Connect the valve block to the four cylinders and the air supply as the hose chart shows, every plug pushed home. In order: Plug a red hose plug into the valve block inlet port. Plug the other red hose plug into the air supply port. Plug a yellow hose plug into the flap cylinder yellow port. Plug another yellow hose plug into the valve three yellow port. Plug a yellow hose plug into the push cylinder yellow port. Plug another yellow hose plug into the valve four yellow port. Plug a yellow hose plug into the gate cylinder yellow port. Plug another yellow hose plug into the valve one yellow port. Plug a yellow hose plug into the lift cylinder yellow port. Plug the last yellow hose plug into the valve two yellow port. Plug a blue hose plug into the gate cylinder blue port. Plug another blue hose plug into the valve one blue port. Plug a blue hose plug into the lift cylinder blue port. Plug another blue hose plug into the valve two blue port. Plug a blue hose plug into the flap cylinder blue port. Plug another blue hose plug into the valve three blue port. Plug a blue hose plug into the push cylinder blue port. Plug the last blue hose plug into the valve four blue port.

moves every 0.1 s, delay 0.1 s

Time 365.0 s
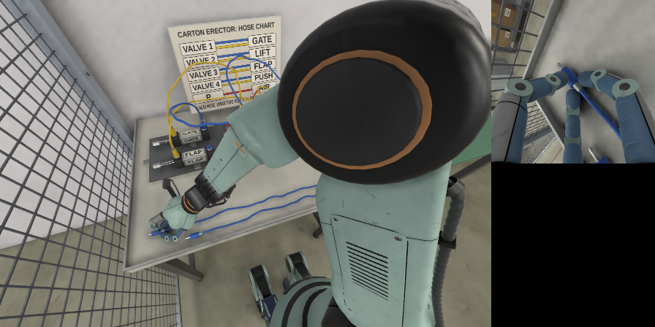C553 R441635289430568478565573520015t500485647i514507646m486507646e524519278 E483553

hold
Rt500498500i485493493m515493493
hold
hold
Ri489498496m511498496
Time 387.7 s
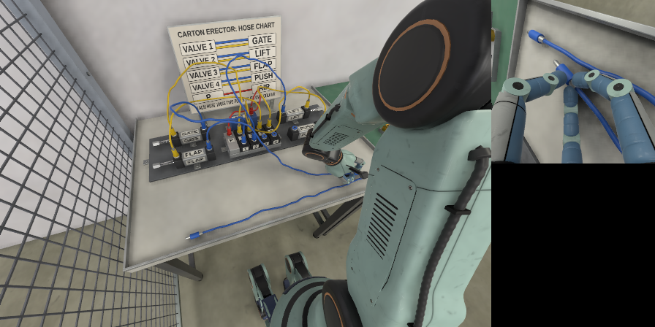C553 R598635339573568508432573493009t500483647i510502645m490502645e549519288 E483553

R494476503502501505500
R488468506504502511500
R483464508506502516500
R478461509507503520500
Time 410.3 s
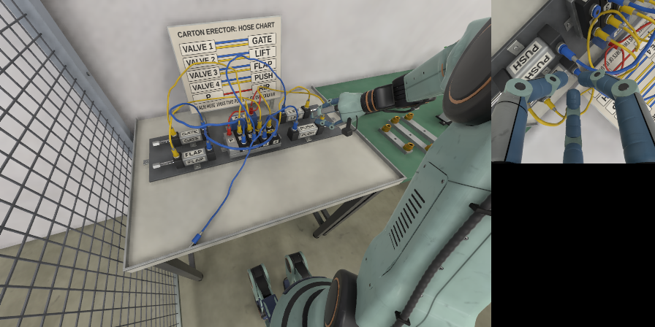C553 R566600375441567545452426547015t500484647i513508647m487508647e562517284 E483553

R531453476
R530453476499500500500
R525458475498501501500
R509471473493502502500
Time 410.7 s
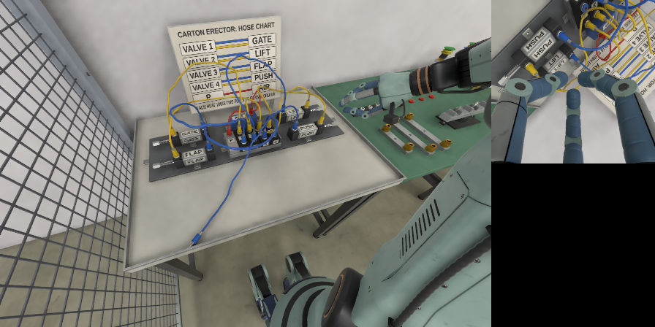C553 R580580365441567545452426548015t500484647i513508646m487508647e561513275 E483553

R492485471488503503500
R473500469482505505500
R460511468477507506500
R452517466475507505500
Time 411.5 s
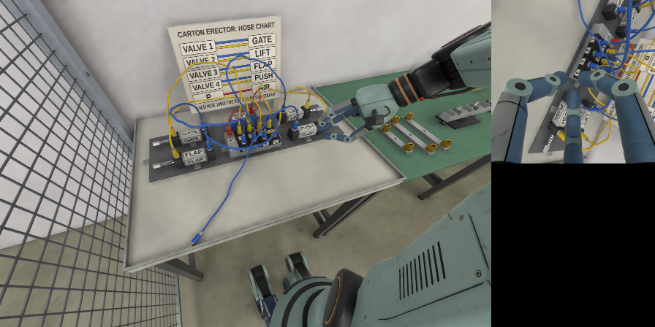C553 R552583336439578514474463589015t500484647i513508646m487508647e548508257 E483553

R447512467475509500500
R447510467475509499500
R446509467475509498500
R445508468475510496500
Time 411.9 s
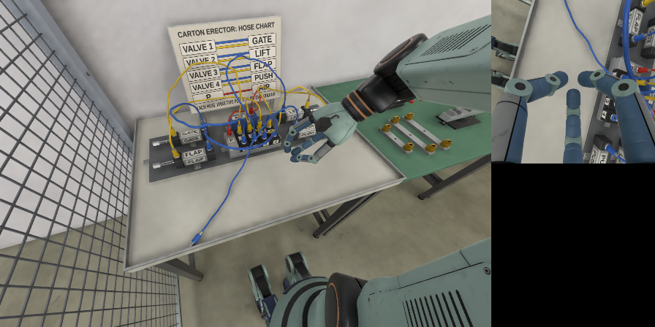C553 R530588321441580493487499599015t500484647i513508646m487508647e545507247 E483553

R446509469475510495500
R446512470476509495500
R447517472476509494500
R447522474476510492500
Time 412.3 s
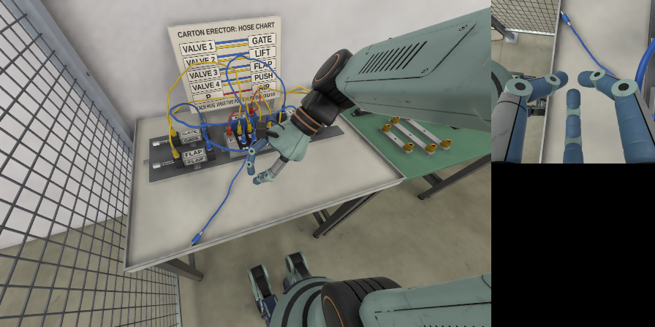C553 R507593307446579472502534594015t500484647i513508646m487508647e550506245 E483553

R447528476476510491500
R451534479477509490500
R454540482478509489500
R460543486481508489500
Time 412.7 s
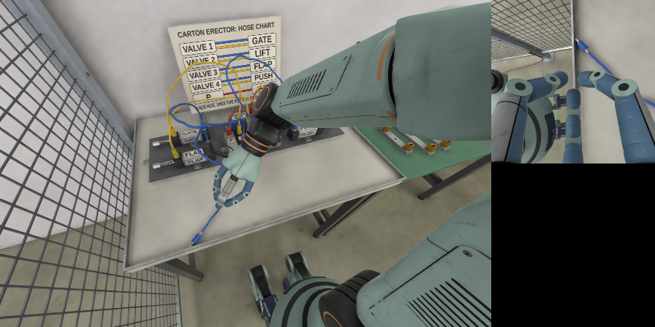C553 R486605296453574452522562575015t500484647i513508646m487508647e548508259 E483553

R465545488483507490500
R474541490488505493500
R482536490493503496500
R490527492
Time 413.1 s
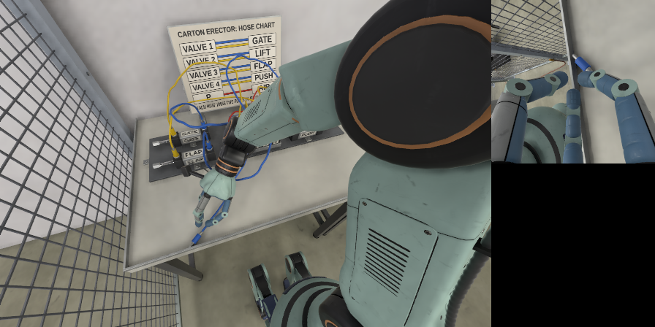C553 R473623290459569440537573558015t500484647i513508646m487508647e535516278 E483553

R495519495500501500500
R497510497
R499503499
R500500500
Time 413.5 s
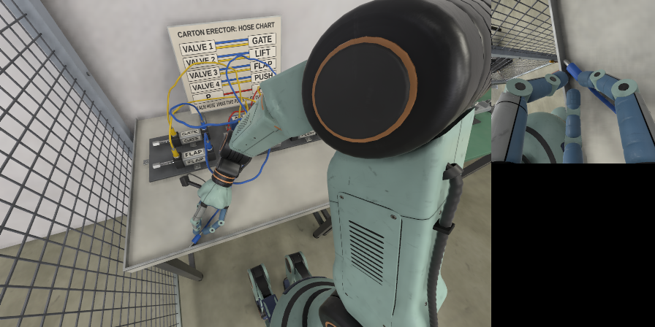C553 R470630288459568440538573556015t500484647i513508646m487508647e530519283 E483553

hold
hold
R498502497500499500500
R496505495500498500500
R496507496500498500500
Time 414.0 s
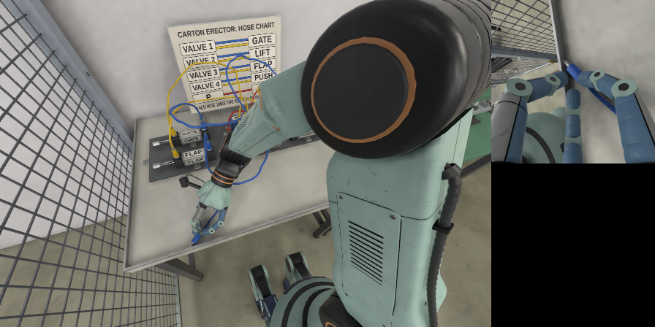C553 R470631288459568439538573557015t500484647i513508646m487508647e530519283 E483553

R498507498
R499506499
R500506500
R500506500
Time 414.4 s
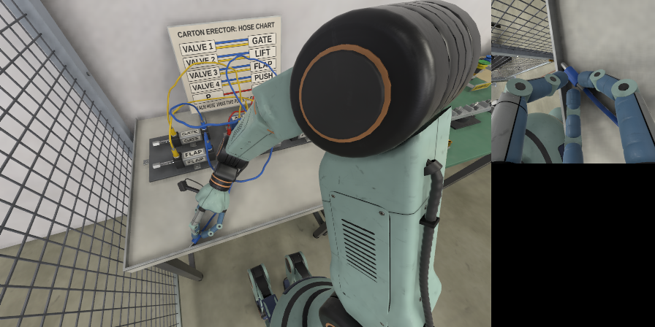C553 R469634287460568439537573557015t500484647i513508646m487508647e528521285 E483553

R500505500
hold
hold
hold
Rt500498500i486492493m503499500
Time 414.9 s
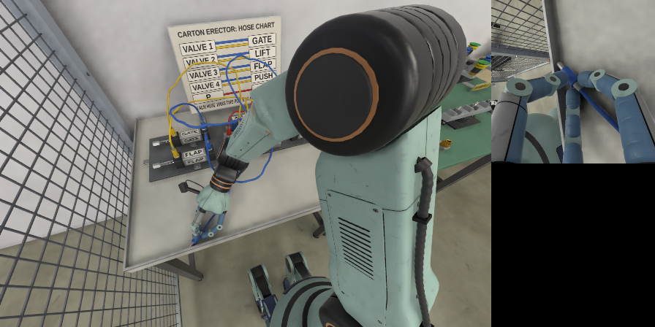C553 R469635287460568439537573557014t500484647i513507646m487507646e527522286 E483553

Rm515491492
Ri487493493
Ri485493491
Ri483495491m513497494
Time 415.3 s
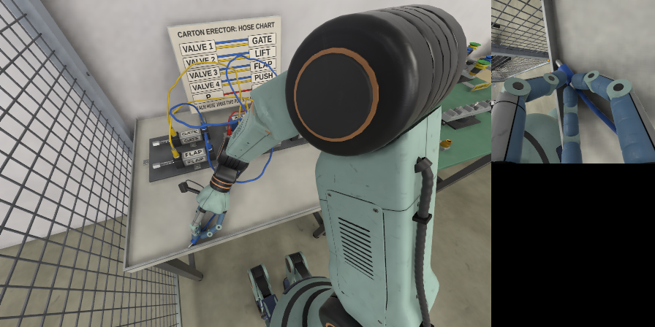C553 R469635287460568439537573557009t500483647i509501644m490502645e528522286 E483553

hold
Ri484497491m513499494
hold
Ri485496491
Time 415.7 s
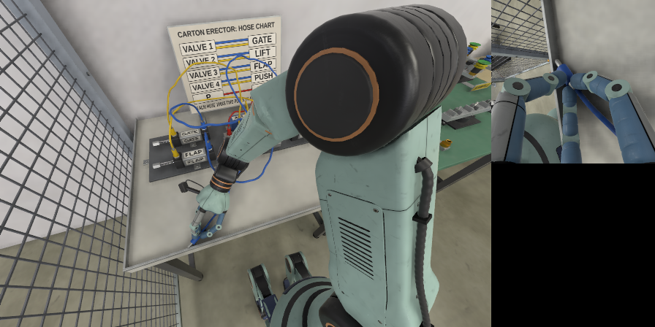C553 R469635287460568439537573557008t500483647i508501644m489501646e528522286 E483553

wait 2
R500496499
R501490499
R505483501501498501500
R511477504504497503500
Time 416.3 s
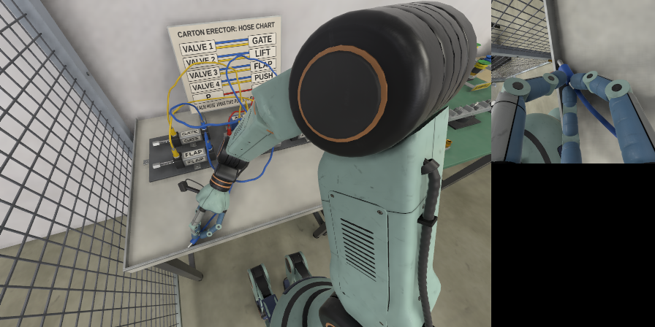C553 R469633287460568439537573557008t500483647i507501644m489501646e529521285 E483553

R523472509509496505500
R534470514513494508500
R542468518517492510500
R547468520519491510500
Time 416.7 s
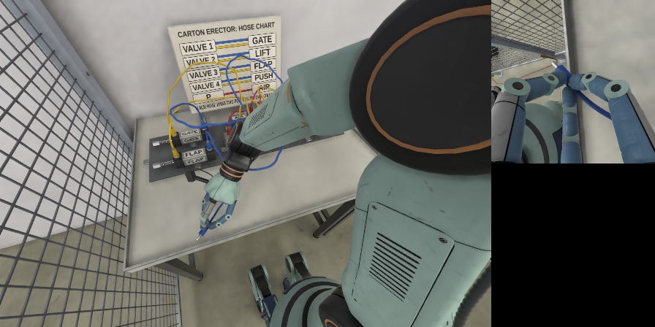C553 R479622291458572446528568568007t500483647i506500643m489501646e539514275 E483553

R550468520520491510500
R550470521520490510500
R550475523521489509500
R552481526522489507500
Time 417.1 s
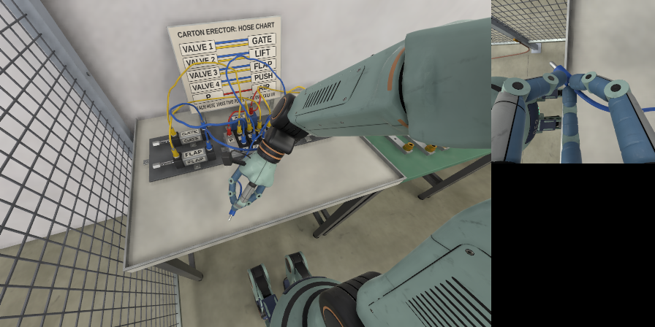C553 R499608300451578462508547588007t500483647i506500643m489501646e549507256 E483553

R552488527521490506500
R554493530522489505500
R554497531522489504500
R554498531522489503500
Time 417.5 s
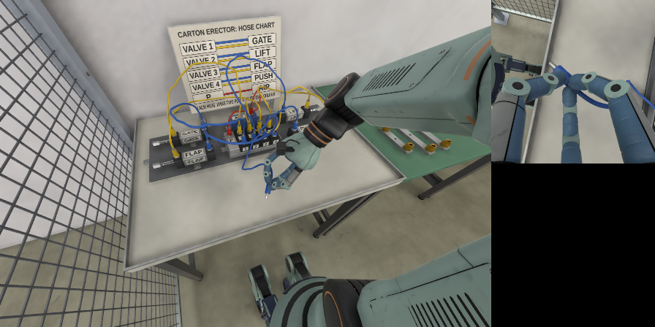C553 R522602313446582481489516598007t500483647i506500643m489501645e548507250 E483553

R553498533523489502500
R548498535522489501500
R539498541522490500500
R529498548523490499500
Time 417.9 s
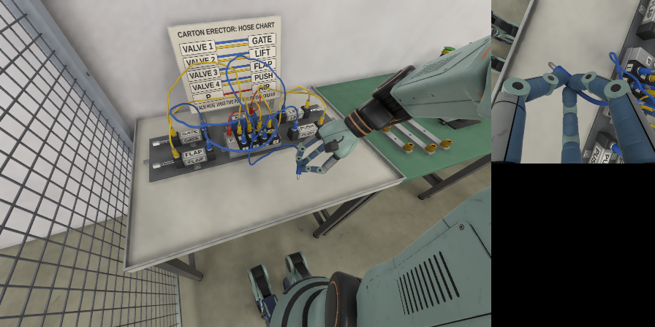C553 R544601327443582499473483595007t500483647i506500643m489501645e548508258 E483553

R517499554524490498500
R507500558524490497500
R493500556523490496500
R480500550523491496500
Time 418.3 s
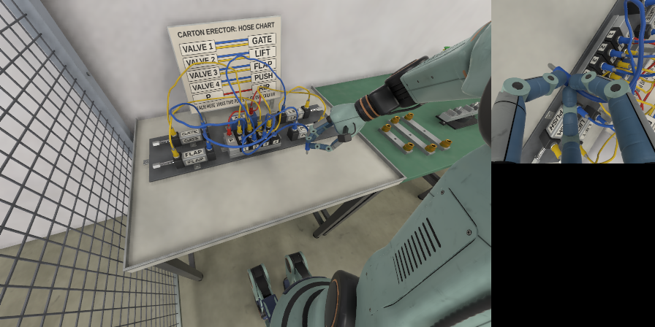C553 R552600350444581518459454578007t500482647i506499643m489501645e553510269 E483553

R467500543523492495500
R460502537521493495500
R463507530517494496500
R472512523512496498500
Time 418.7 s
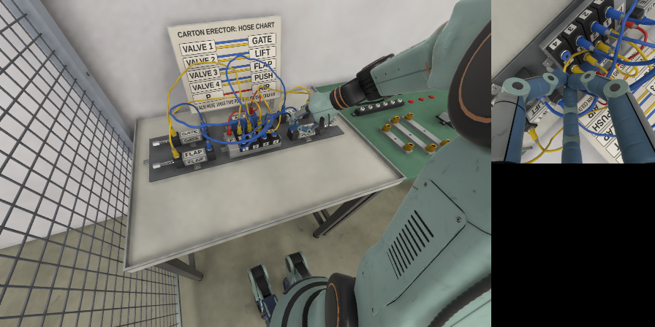C553 R540601369445576535446436555008t500482647i507498643m489502645e552512274 E483553

R483514514507498499500
R490513507
R495508503
hold
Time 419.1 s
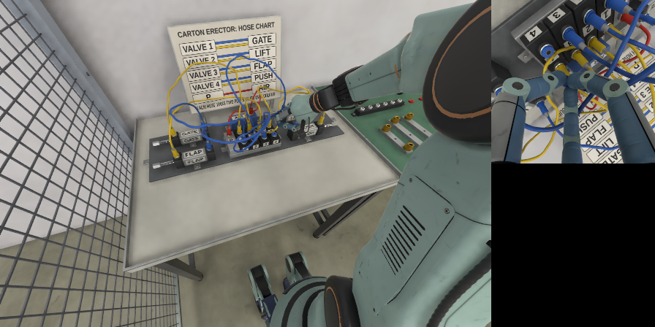C553 R532606376446573541442432544008t500482647i507497643m490503646e552513278 E483553

hold
hold
hold
hold
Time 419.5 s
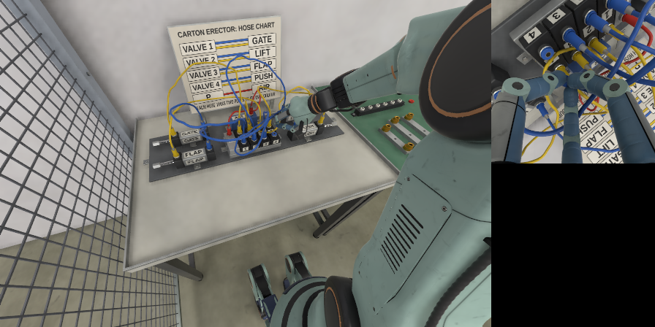C553 R531606376446573541442432544008t500482647i507497643m490503646e551514278 E483553

hold
hold
R500501500500505500500
R500501499500511500500
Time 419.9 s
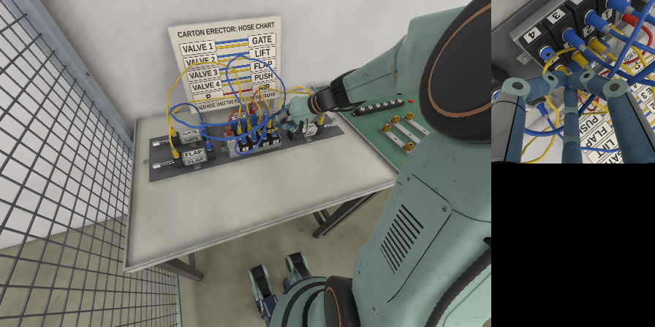C553 R531606376446573542442432544008t500482647i507497643m490503646e551514278 E483553

R499501498500514500500
R499501498500515500500
R499501498500515500500
R499501499500513500500
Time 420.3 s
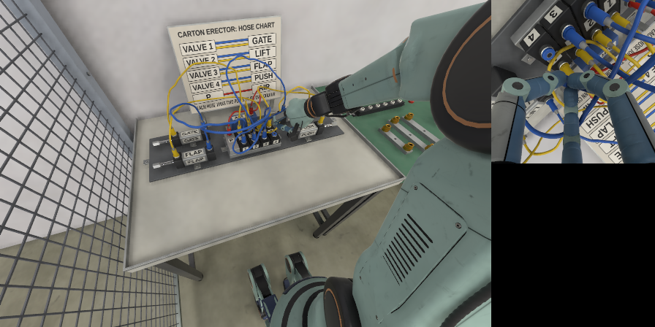C553 R531607376454573551452432554008t500482647i507497643m490503646e550512273 E483553

R499501499500508500500
hold
hold
hold
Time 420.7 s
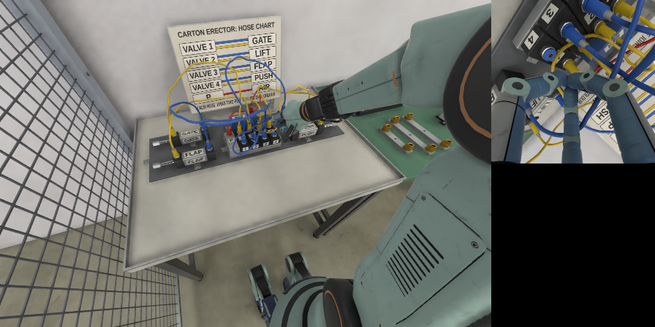C553 R531607376461573557459431560008t500482647i507497643m490503646e549511270 E483553

hold
hold
R499500501
hold
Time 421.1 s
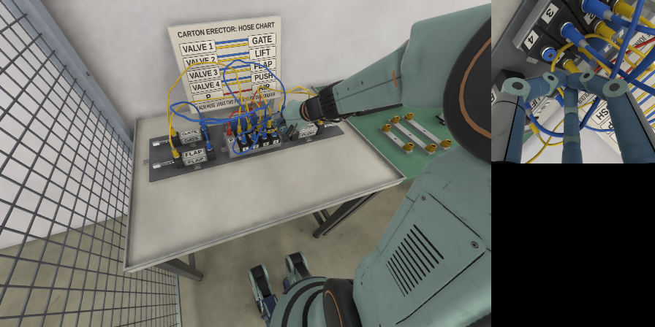C553 R531607376461573556459432560008t500482647i507497643m490503646e549511270 E483553

hold
hold
R501500500500495500500
R501500500500490500500
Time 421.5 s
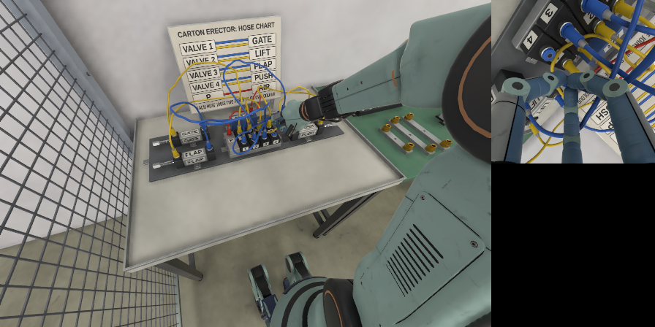C553 R531607376461573556458432560008t500482647i507497643m490503646e549511270 E483553

R501500501499487500500
R501501501499486500500
R501501501500485500500
R501500501500485500500
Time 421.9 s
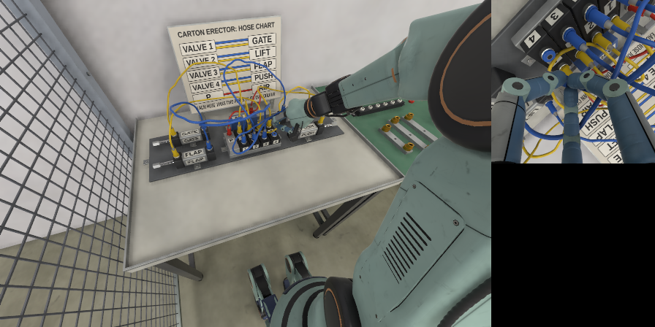C553 R531607376450573547447432551008t500482647i507497643m490503646e550512274 E483553

R501500501500485500500
R501501501500485500500
R501500501500486500500
R501500501500488500500
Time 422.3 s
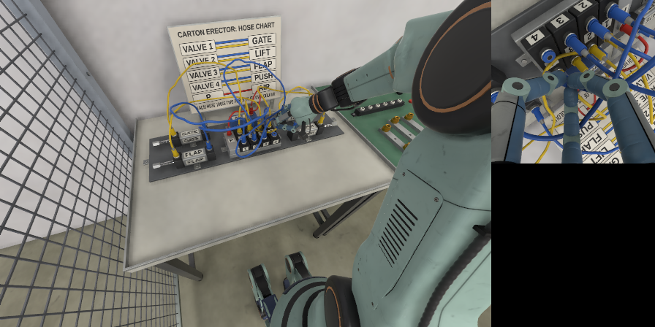C553 R531608376441573535437432538008t500482647i507497643m490503646e552515281 E483553

R500500501500493500500
hold
hold
hold
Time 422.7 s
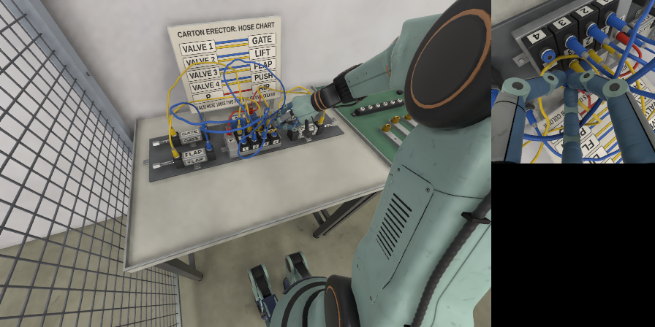C553 R531608376438573529434432532008t500482647i507497643m490503646e553517285 E483553

hold
hold
R500500501500494500500
R500500501500489500500
R501500502500486500500
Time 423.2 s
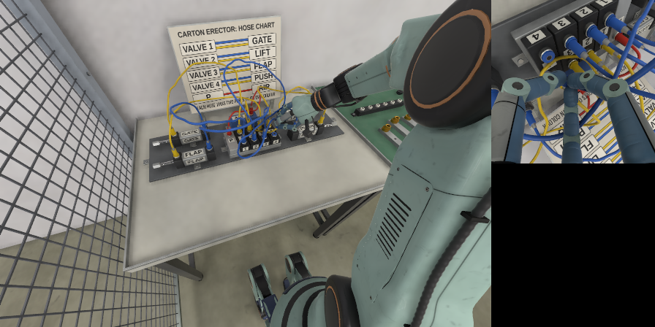C553 R531607376437573527433432530008t500482647i507497643m490503646e554517286 E483553

R501500502500485500500
R501500503500485500500
R501500502500487500500
R500500501500492500500
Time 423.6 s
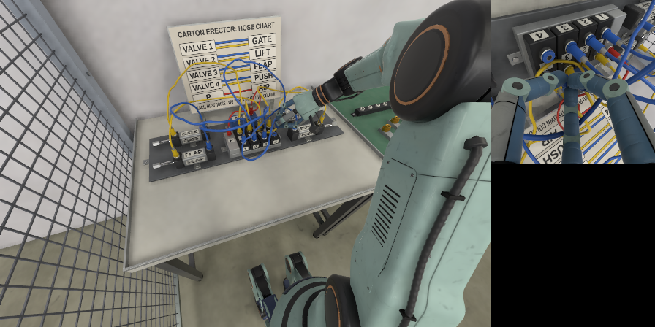C553 R532607376433573513429432515008t500482647i507497643m490503646e556521293 E483553

hold
hold
hold
hold
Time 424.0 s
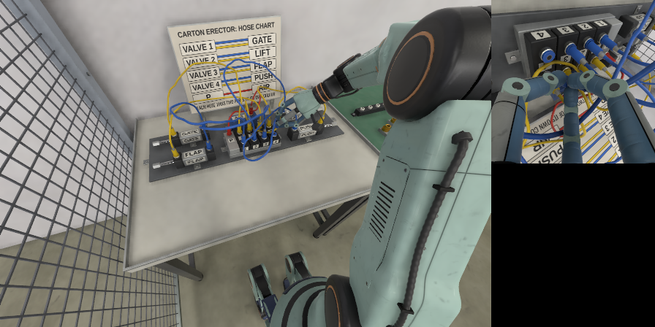C553 R532607376432573509428432510008t500482647i507497643m490503646e556523295 E483553

hold
hold
hold
hold
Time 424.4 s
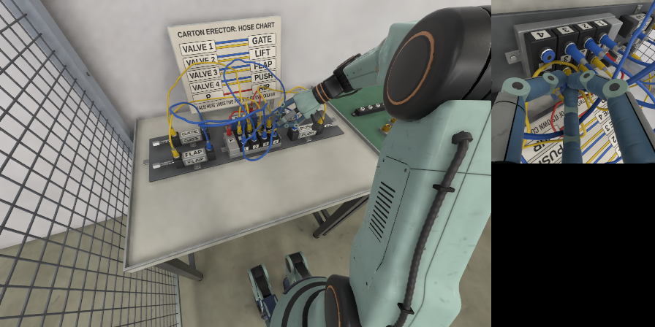C553 R532607376432573509428432510008t500482647i507497643m490503646e556523295 E483553

hold
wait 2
R500500500499501500500
R499501501497503500500
R499501501495505500500
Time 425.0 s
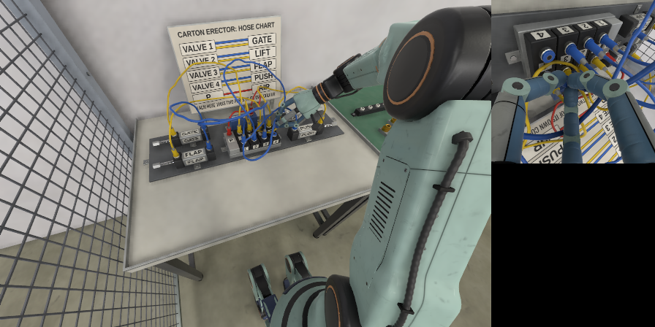C553 R532607376432573509428432511008t500482647i507497643m490503646e556523295 E483553

R499501501494506501500
R499502500494506501500
R499502500494506501500
R499502501494506501500
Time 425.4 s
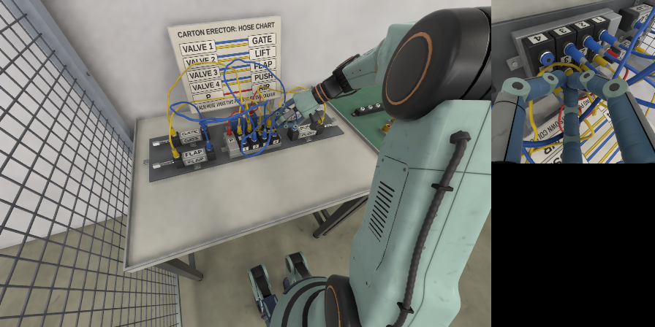C553 R532608377432573509430432522008t500482647i507497643m490503646e556523295 E483553

R499502501494506501500
R499502501494506500500
R499501500494506500500
R499502500495506501500
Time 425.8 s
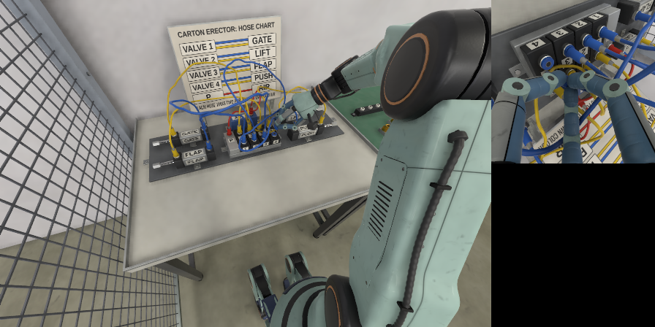C553 R531609377432573508433434534008t500482647i507497643m490503646e556524296 E483553

R500503500496504501500
R500504500
R500505501499501500500
R500505500
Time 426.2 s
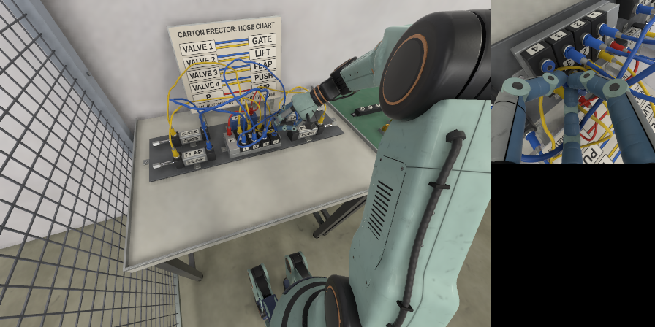C553 R531610377432573508436436542008t500482647i507497643m490503646e556524296 E483553

R501506500
R501507500
R501507500m510494494
R502508500m508492494
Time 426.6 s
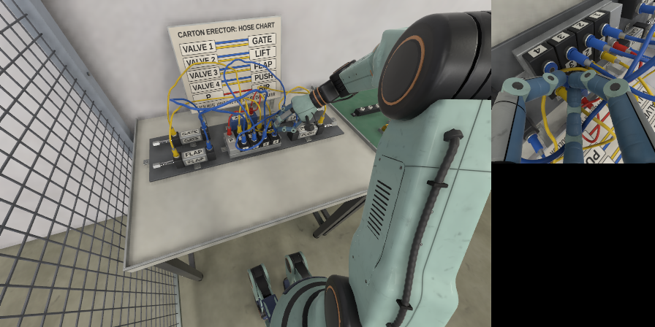C553 R531612377432573509436436542008t500482647i508498644m492507645e557524297 E483553

R501506501i489504495m508491494
R501504500i490502495m508494495
hold
hold
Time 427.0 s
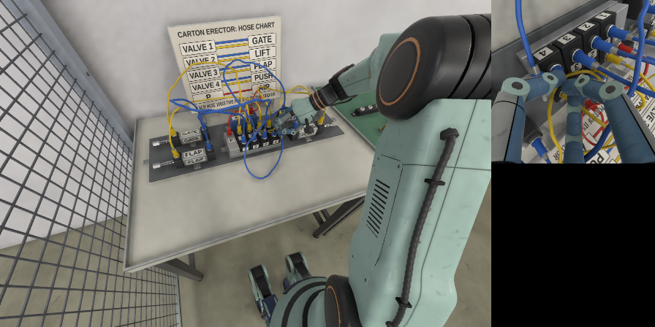C553 R532614377432573508436436543005t500482647i499494638m495505644e557525298 E483553

hold
hold
hold
hold
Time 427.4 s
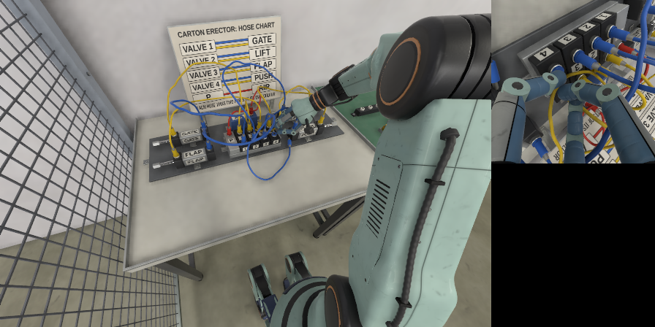C553 R532614377432573508436436543006t500482647i493493634m498505643e557525298 E483553

hold
hold
hold
hold
